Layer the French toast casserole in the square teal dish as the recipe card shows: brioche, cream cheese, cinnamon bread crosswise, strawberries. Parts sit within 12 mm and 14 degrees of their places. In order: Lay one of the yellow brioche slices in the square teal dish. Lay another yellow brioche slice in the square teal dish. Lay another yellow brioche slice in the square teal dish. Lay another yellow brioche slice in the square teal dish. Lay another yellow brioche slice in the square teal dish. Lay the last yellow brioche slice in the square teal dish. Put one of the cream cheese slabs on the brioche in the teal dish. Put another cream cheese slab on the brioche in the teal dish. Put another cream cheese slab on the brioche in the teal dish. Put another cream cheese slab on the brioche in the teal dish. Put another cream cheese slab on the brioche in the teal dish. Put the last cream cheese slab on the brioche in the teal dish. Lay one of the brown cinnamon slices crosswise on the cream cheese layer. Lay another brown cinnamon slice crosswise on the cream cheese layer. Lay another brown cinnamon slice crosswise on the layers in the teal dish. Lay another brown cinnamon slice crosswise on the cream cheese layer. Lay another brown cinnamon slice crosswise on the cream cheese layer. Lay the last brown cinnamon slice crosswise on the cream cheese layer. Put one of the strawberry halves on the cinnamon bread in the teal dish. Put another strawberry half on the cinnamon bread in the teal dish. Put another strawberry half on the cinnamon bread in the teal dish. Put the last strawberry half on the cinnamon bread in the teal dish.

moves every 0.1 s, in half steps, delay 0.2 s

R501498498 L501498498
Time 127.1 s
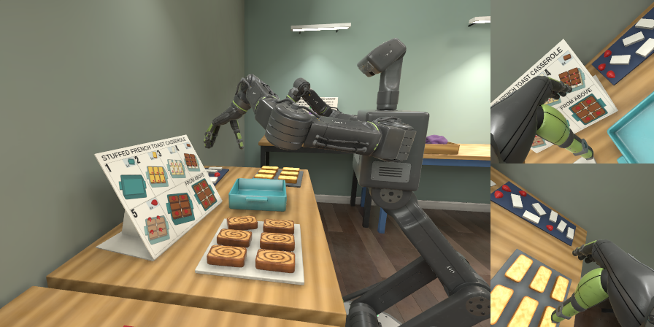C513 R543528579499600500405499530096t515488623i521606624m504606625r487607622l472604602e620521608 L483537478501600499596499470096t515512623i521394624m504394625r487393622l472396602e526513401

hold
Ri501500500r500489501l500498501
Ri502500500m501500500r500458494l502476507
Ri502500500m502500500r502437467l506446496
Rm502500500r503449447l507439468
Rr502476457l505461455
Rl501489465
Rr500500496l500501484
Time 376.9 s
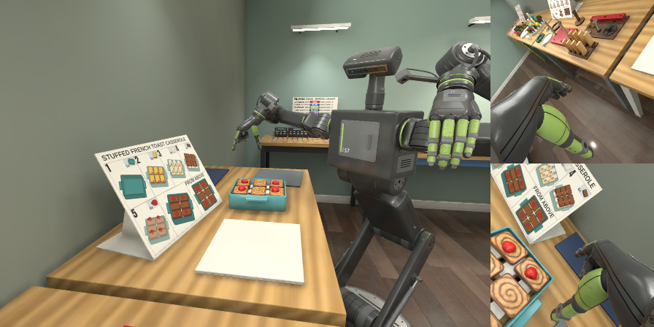C513 R503543527500600499402500481071t516489623i515606624m506544574r490540566l479539560e539514606 L600527381500600500557500582096t515512623i521394624m504394625r487393622l472396602e675519379

R507452542502508499500
R504474524
hold
hold
hold
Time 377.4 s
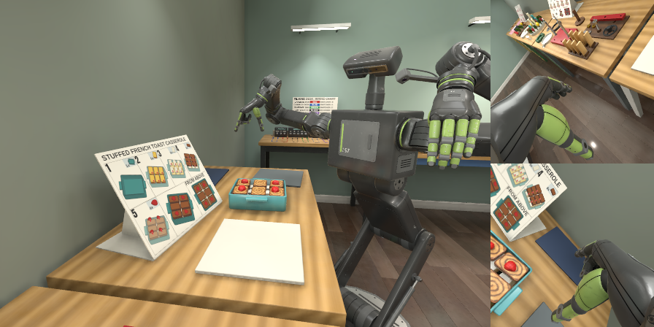C513 R505527540500600500400500490071t515488623i515606624m506544574r490540566l479539560e543515609 L600527381500600500557500582096t515512623i521394624m504394625r487393622l472396602e675519379

hold
hold
R498500501
hold
hold
hold
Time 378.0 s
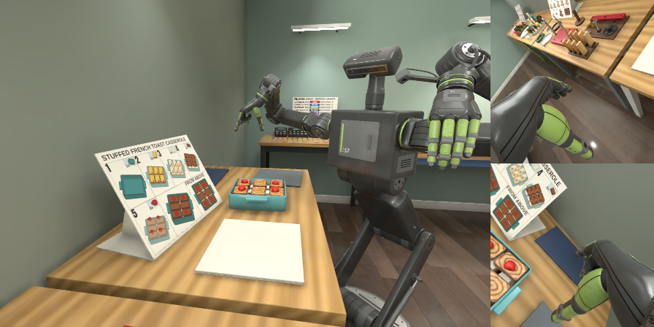C513 R505527540500600500400500490071t515488623i515606624m506544574r490540566l479539560e542515609 L600527381500600500557500582096t515512623i521394624m504394625r487393622l472396602e675519379

hold
hold
hold
hold
hold
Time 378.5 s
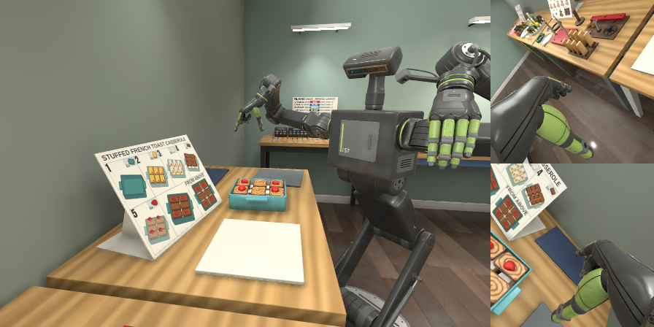C513 R505527540500600500400500490071t515488623i515606624m506544574r490540566l479539560e542515609 L600527381500600500557500582096t515512623i521394624m504394625r487393622l472396602e675519379

hold
hold
hold
hold
hold
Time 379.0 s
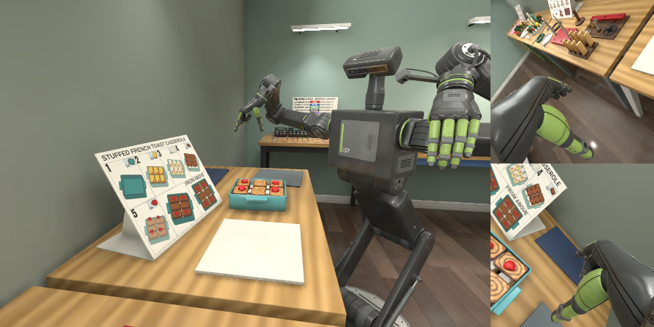C513 R505527540500600500400500490071t515488623i515606624m506544574r490540566l479539560e542515609 L600527381500600500557500582096t515512623i521394624m504394625r487393622l472396602e675519379

done
